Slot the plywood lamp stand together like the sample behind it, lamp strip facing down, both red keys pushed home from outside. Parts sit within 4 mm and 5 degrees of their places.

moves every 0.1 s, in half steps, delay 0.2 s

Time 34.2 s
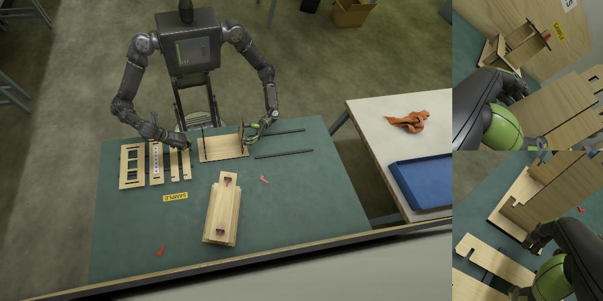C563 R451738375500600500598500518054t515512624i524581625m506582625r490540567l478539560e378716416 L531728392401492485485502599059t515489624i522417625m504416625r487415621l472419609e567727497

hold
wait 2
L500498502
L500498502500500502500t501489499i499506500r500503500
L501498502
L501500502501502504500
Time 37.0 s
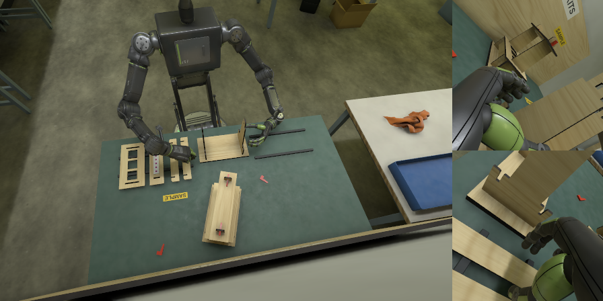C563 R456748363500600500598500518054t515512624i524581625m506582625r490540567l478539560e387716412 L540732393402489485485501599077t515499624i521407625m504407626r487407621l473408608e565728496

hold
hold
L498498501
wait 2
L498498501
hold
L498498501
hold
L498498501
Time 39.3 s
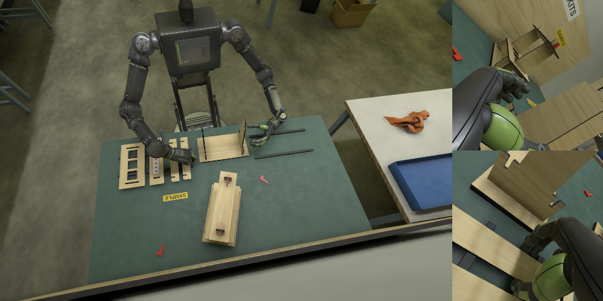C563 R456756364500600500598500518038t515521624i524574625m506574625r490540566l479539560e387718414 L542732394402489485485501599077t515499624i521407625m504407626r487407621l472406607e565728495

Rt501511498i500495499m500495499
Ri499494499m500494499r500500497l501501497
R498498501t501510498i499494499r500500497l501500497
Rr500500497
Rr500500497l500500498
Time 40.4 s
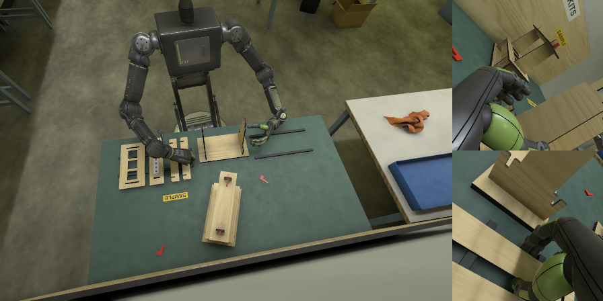C563 R456756364500600500598500518036t515523624i523573625m507573625r490541558l479539553e387718414 L542731394402491485485500599060t515491624i521416625m504416626r487416621l472415610e567727496

R500438498494504499500 L497414495521502476500t500490500i500512500m500513500r500512500l500511500
R501422496488508499500r500501499l500501499 L495406495523504473500t500490500i500505500m500506500r500505500l500505500e576402495
R501404494484512500500 L495400495524504471500t500499500i500502500r500503500l500504500
R502394492480514499500 L493400494524504471500t500497499i500503499m500502499
R502388492478516498500 L494400492524502471500t500497500i500503500
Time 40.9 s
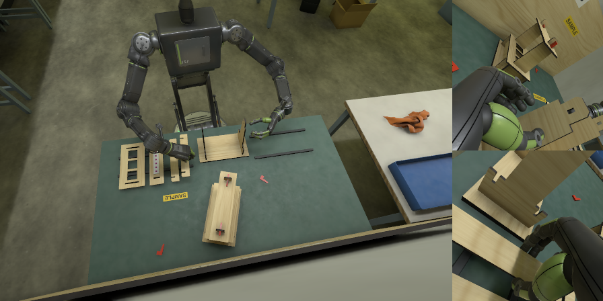C563 R456744363500600495599501515036t515523624i523573625m507573625r490542557l478541551e385715412 L541714392401510488487488598031t515477625i521431625m504432626r487432621l472429609e581711497

R502388490478516498500 L492400492524502471500t500496500i500501500r500501500
R502386490478516498500 L491400494524504471500t500493499i500502500m500502500
R502388490478516498500e513462472 L489402493524504471500t500499500i500501500m500500501
R502388490478516498500e518460472 L487408493523502473500t500495499i500503500m500501500
R504388491478516498500 L483416494521502474500t500502500i500499500m500499500
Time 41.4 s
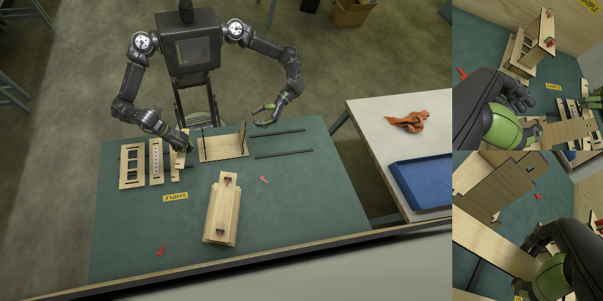C563 R457714359499597475600501500036t515523624i523573625m507573625r490542556l478541551e384706406 L540690390408538496484469594024t515472624i521434625m504434625r487433621l472431609e590689487

R506390491478516498500 L476440496516504479500
R509396496478514498500 L471464499512502487500
R525414506477512494500 L475486502506502493500
R544434520478510488500 L481498503
R565462535479508484500 L489504503
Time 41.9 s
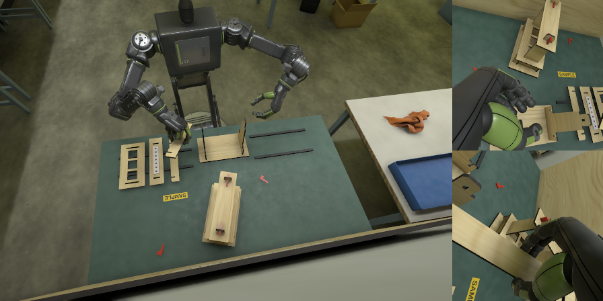C563 R459685355495590457599499486036t515523624i523573625m507573625r490542556l478541551e389694398 L536674389417555506478457588024t515472624i521434625m504433625r487433621l472431609e587676471

R581482548480504480500 L495502503500500500500
R589496554481502479500
R593498555479502478500
R593500555479502476500
R593500557481502477500
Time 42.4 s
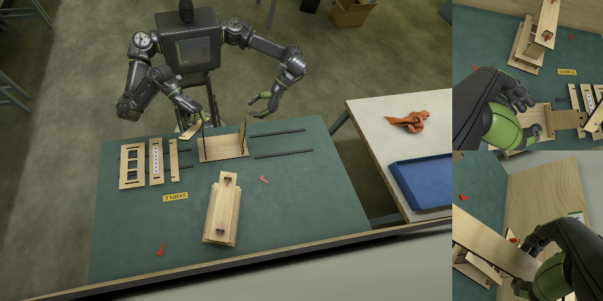C563 R478676364504580440596481481036t515523624i523573625m507573625r490542556l478541551e400694396 L534674389418556507478457587024t515473624i521433625m504433625r487433621l472431609e587676469

R593500557481502477500
R593500555481502479500e562512510
R586500551481502479500e552504507
R571498543484502481500e552510513
R552500532489500487500e544516515
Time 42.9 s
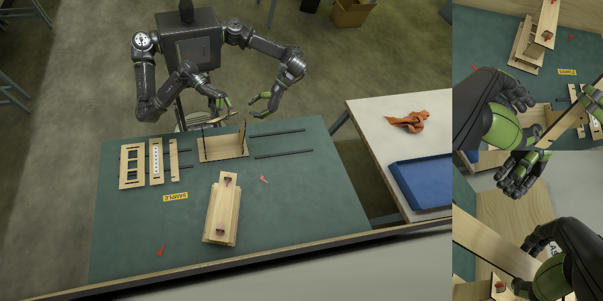C563 R504676378517566427590459484036t515523624i523573625m507573625r490542556l478541551e418700399 L534674389418556507478457587024t515473624i521433625m504433625r487433621l472431609e587676469

R530498520492500492500
R512498509
R501498504499500498500
hold
hold
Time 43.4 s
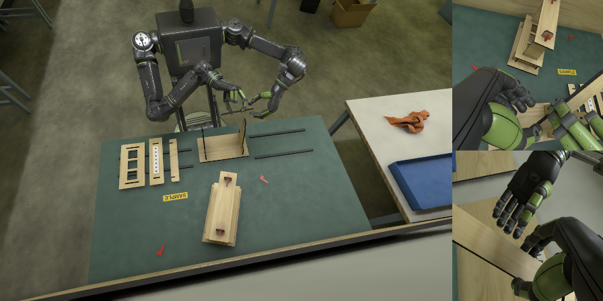C563 R518676385523556421585448488036t515523624i523573625m507573625r490542556l478541551e427703402 L534674389418556507478457587024t515473624i521433625m504433625r487433621l472431609e587676469

hold
hold
R496498501
R494498500
hold
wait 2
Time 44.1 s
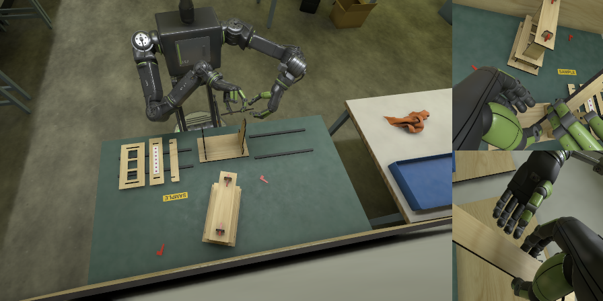C563 R517676385523556421585448488036t515523624i523573625m507573625r490542556l478541551e427703402 L534674389418556507478457587024t515473624i521433625m504433625r487433621l472431609e587676469

L493500502
L487502503500500498500
L477506502
L468510502500498498500
L464516503500498498500
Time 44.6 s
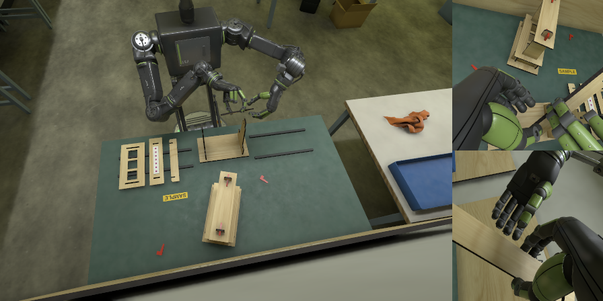C563 R517676385523556421585448488036t515523624i523573625m507573625r490542556l478541551e427703402 L533675389418557507478457587024t515473624i521433625m504433625r487433621l472431609e587676469

L466516504t500497500i500504500m500505500r500505500l500505500
L472512503500500498500
L481508503i500504500m500505500r500505500l500505500
L489504501t500497501i500504500m500505500r500505500l500505500
Li500504500m500505500r500505500l500505500
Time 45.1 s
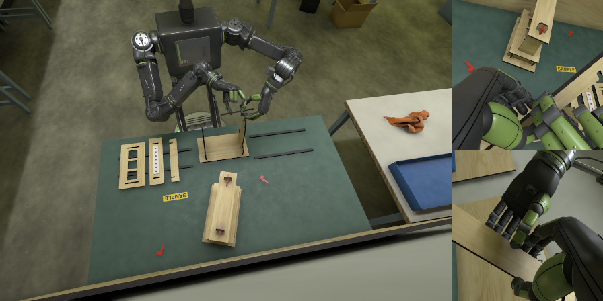C563 R517676385523556421585448488036t515523624i523573625m507573625r490542556l478541551e427703402 L525679389419558507476457587018t515470624i521437625m504438625r487438621l472435609e586678468

Lt500497500i500504500m500505500r500505500l501505500
Lt500495500i500504500m500505500r500505500l501505500
L495498503t499495500i500504500m500505500r500505500l500505500
Lt499495500i500505500m500505500r500505500l500505500
Ri501495499m499494499r499501499 Lt500495500i500505500
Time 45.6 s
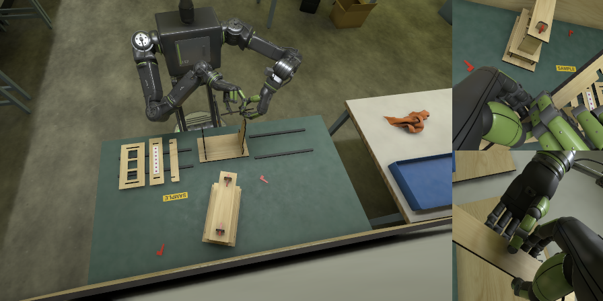C563 R517676385523556421585448488036t515523624i523573625m507573625r490542556l478541551e427703402 L525680389419558507476456587005t515465625i521443625m504446626r487446622l472444609e586678468

L498498501t501494498i500502499m500501499r500503500l500504500
Lt502484494i499507497m500503498
Lt503476489i499511494m500506496
Lt502475489i499513494m501507496r501504498
Li499514494m501508496r501505498l500501500
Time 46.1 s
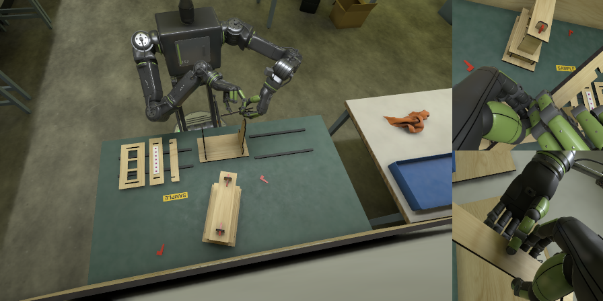C563 R517676385523556421585448488036t515522624i525573625m506573625r490543556l478541551e427703402 L525680389419558507476456587001t516462624i521445625m504447626r487449622l472449609e586678468

Rt501508499i500496500m500496499
Rt500503500i500499500m500499500 Lr501504498
Rt500499500i500501500m500501500
Rt500497500i500503500m500503500
Rt500495500i500505500m500505500
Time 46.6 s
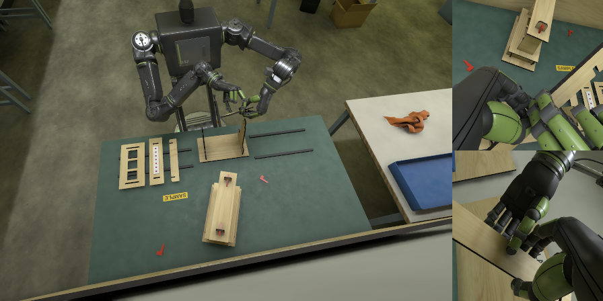C563 R517676385523556421585448488038t516521624i525574625m506574626r490543556l478541551e427703402 L525680389419558507476457587000t516462624i521445625m504448625r488451621l472450609e586678468

Rt500493500i499506500m500506500r500498504l500499504
Ri499504500r500499504l500499503 Lr500502499
Rr500498507l501498505
Rl501500503
Rr500500504l500500503
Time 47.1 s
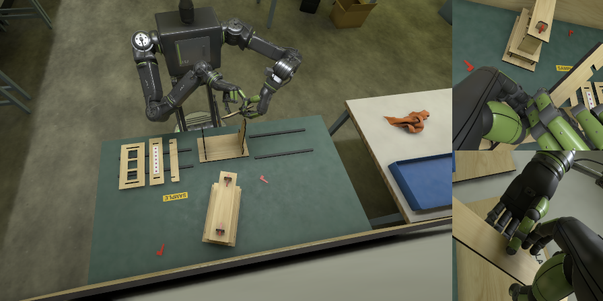C563 R517676385523556421585448488051t515514624i524580625m506580626r490542559l478540554e427703402 L525680389419558507476456587000t516461624i521445625m504448625r488451621l472450609e586678468

Rr500500502l500500503
Rr500500502l500500502
hold
R497494505r500500502l501500501
R493490511
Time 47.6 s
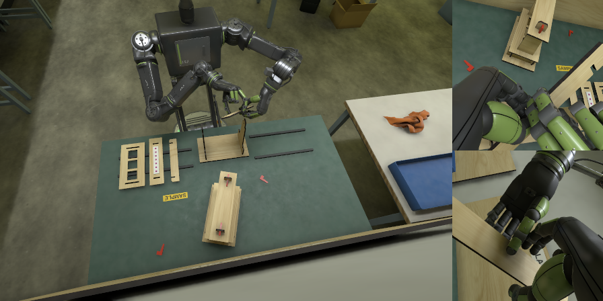C563 R517676385523556421585448488052t515514624i524580625m506581626r490541565l478540558e427703402 L525680389419558507476456587000t516461624i521445625m504448625r487451621l472450609e586678468

R490484522
R486478531502500499500t500506500i500494500m500493499l500499500 L498498501499500498500
R482476530505502495500t500512500i500488500m500487499 L496498499498502491500
R476476523511504490500t499512500i500488500m500488500 L493498494496506484500t500476490
R469484507518504486500t500504500i500499500m501500500 L492500490494510476500
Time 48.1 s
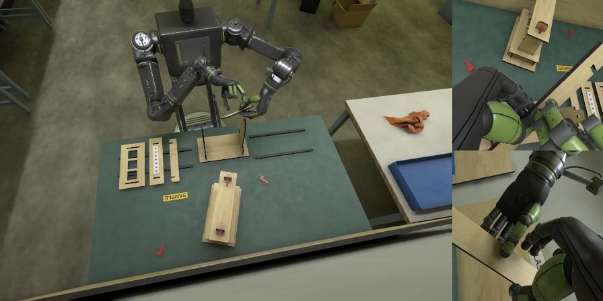C563 R515672391524557422584447487041t516519624i524574626m506574625r490541566l478539559e430702402 L525680389420560507476458587000t516461624i521445625m504448625r487451621l472450609e586678467

R465496491523506481500t500504499i500497499m500498499r500500499e476504496 L491500487493512471500
R462502480526508478500t500503500i500496500m500496500e456494487 L489502487492512467500
R461502475529508476500m500495500e445486482 L489502487491512465500
R463502476531506477500t500499500i500501500m500501500e442486483 L488502489491512465500
R463504476531508477500t500505499i499498499m500498499e450498493 L488502489490514466500
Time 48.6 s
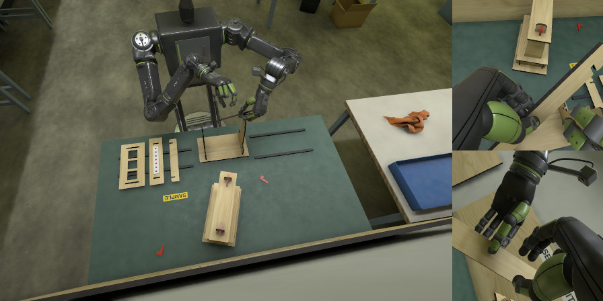C563 R507671388530568434572438469024t515527624i524566625m506566625r490540566l478539559e422701400 L524682385440579510476470592000t516461624i521445625m504448625r487451621l472450609e582673460

R461504475529508476500t500499500i500499500m500501500 L485506486490514466500
R463504476529508476500t500504500i500497500m500498500 L481510485488514466500
R461506475529508476500t500506498i500496499m500497499r500500497l501501498 L473518483486516467500
R461506475529508476500t501510498i499495499m500495499l501501497 L470522482485518469500
R461506475528508478500t500497501i500502501m500500501r500500501l500500501 L466526481485520471500
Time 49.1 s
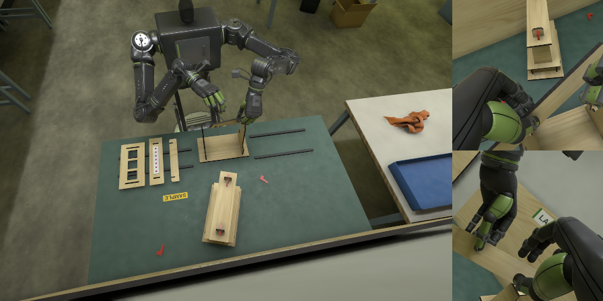C563 R499673383541576450557436449021t515529624i524565625m506566625r490540566l478539559e413704400 L522685381466594508481485597000t516461624i521445625m504448625r487451621l472450609e578669454

R463506474528508478500r500500502l500500502 L464528480485520471500
R463508474531508477500 L464534480484520473500
R461514475531508477500i500501500r500500501 L467538483484518475500
R460528479529506476500 L474552487489514481500
R461542482530504479500 L482568489491510485500
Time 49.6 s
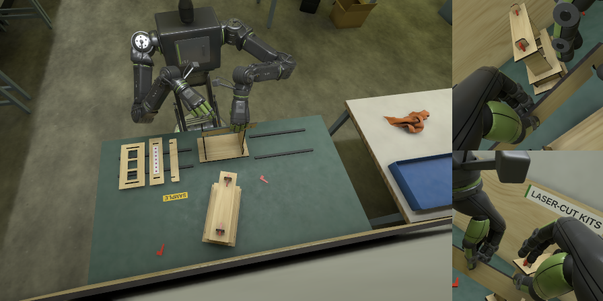C563 R489676376554578468539443428022t515528625i524565626m506565625r490540565l478539559e406712405 L514693375492600499497501600000t516461624i521445625m504448625r487451621l472450609e573670447

R459560483532504479500 L489584493494506492500e499538504
R458572485532504479500 L496594499e500544508
R458580487532504481500 L500594502t499477490i499515494e503548513
R460582488532502481500 L499590506500500500500e499548512
R458584487532502481500 L500576506e498538510
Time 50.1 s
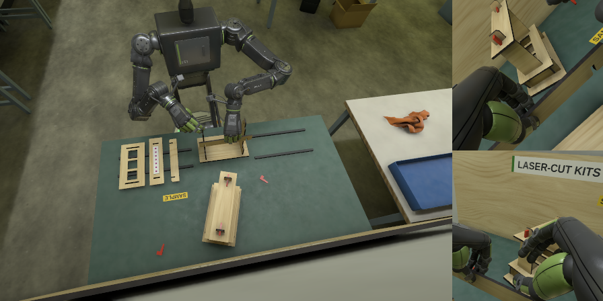C563 R478693371570571490525462411022t515528625i523565626m506565625r490540566l478539559e394727421 L511717373501600493504507600000t516461624i520445625m504448625r487451621l472450609e571681447

R458584487532502481500 L500562506
R458584487532502479500 L499542506
R460582488532502479500 L499524506
R467578492529502483500 L499510504
R479572495526502486500
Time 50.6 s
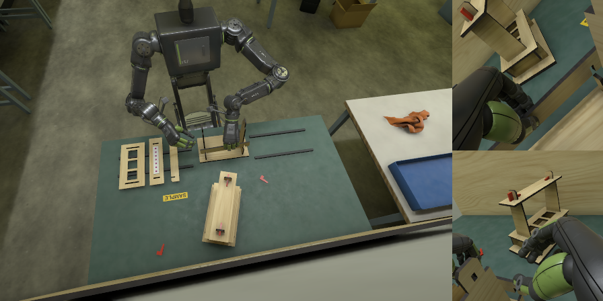C563 R468713368581559506519484403022t515528625i523565626m506565625r490540566l478539559e385734435 L511732374501600494504506600000t515461624i519445625m504448625r487451621l472450609e571688449

R497558497519502490500
R510542501512502493500
R517524504
R517510504
hold
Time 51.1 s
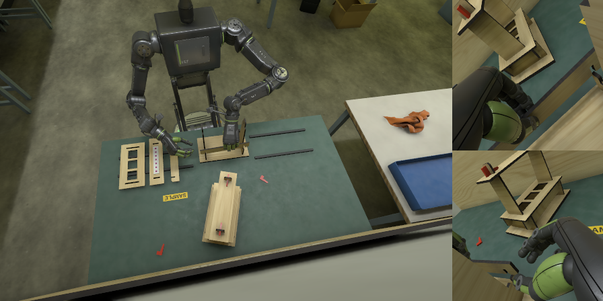C563 R466729367587547515516501401022t515528625i523565626m506565625r490540566l478539559e383737444 L511733374501600494504506600000t515461624i519445625m504448625r487451621l472450609e571689449

hold
hold
Lt499477490i500516493r500501500
hold
R503498503 L501496502
hold
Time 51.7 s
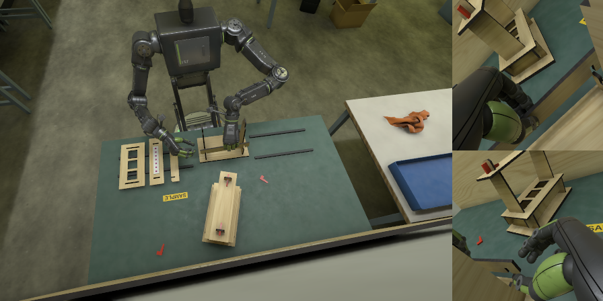C563 R468730368587548515516500401022t515528625i523565626m506565625r490540566l478539559e385738445 L511733374501600494504506600000t515461624i519445625m504448625r487451622l472450609e571689449

hold
L501498502
hold
Rt500501500i500499500
R503498503 L499500504
R507500504500498500500 L499500506
R511502505 L498502508500502502500
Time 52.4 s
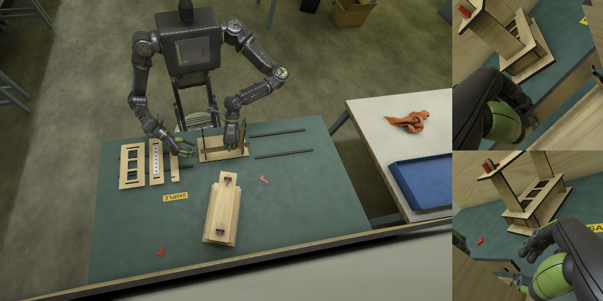C563 R468730368587548515516500401021t515529625i523565626m506565625r490540566l478539559e385738445 L511733374501600493504506600000t515461624i519445625m504448625r487451622l472450609e571689450

R515504504 L498504510
R521506505500498500500 L498504510501502502500
R523508506 L498502508
R523510506 L499500506500500502500
R523510506t500506500i500495500m500495500 L499498504
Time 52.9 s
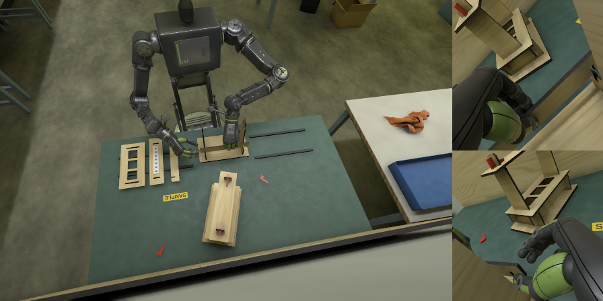C563 R472731369586548516518501402021t515529625i523564626m506565625r490540566l478539559e387739444 L510734376499600494505506600000t515461624i519445625m504448625r487451622l472450609e571690451

R517508504
R512504503t500506500i500494500m500494500
Rt500505500i500494500m500494500
Rt500505500i500494500m500494500
Rt500505500i500494500m500494500
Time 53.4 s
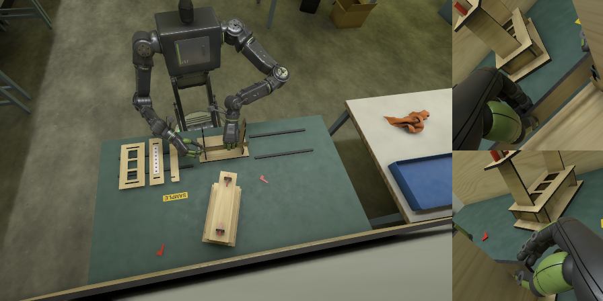C563 R477734369586548516518501402009t515535625i524559626m506559626r490540566l478539559e391740445 L510734376499600494505506600000t515461624i519445625m504448625r487451622l472450609e572690451

Rt500501499i500498499m500494499 Lt498477490i501516493m500507497r501503499
R499500504t501510496i499495497m500496497r500500499
Rt502521492i498491496m499493495r500500497l500500498
R500498502t503528488i497488495m499490494l501500497 Li500515494
Rr500500497
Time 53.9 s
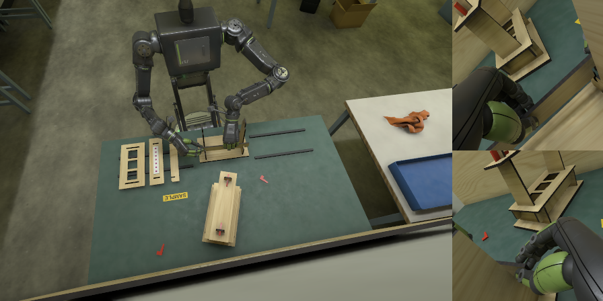C563 R477734370586548516518501402002t516537624i524554625m507554625r490540566l478539559e391740445 L510734376499600494505506600000t515461624i520445625m503448625r487450622l472450609e572690451

Rt502525489i497487495m499489494r500500497l501501498
Rl501501498
Rr500500497l500500498
Rl500500498 L500498502
R500500500r500501497l500500498
R500502500498498500500 L500500502498498500500
R500502500r500501498l500501498 L500502502
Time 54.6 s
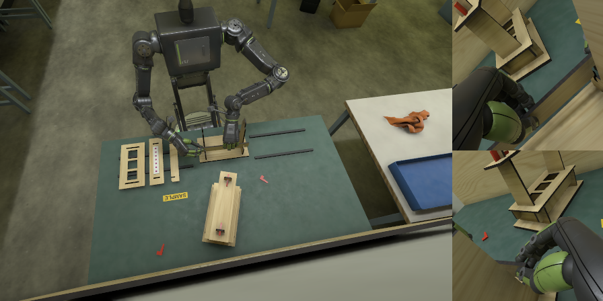C563 R477734369586548516518501402000t515539624i524554626m506554625r490540559l479540553e391740445 L510734376499600494505506600000t515461624i522445626m503448625r488451622l472450609e572690451

R498502500 L499502504498498500500
R500500500500498500500
Rr500501499l500501499
R500498502 L500498502
hold
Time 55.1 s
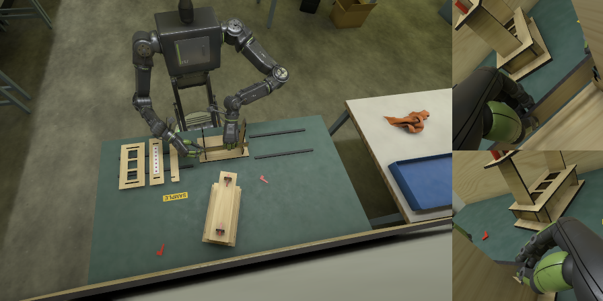C563 R477735369586548517520500402000t515539624i524554626m506554625r490541557l478541552e390740444 L510735376499600492503508600000t515461624i522445626m503448625r488451622l472450609e572691451

Rt503525489r499501499
hold
R500500502 L500500502
R500502500 L500502500
R500506500 L500508500
R500510502 L500512502
R500516502 L500514502
R500516502 L500514502
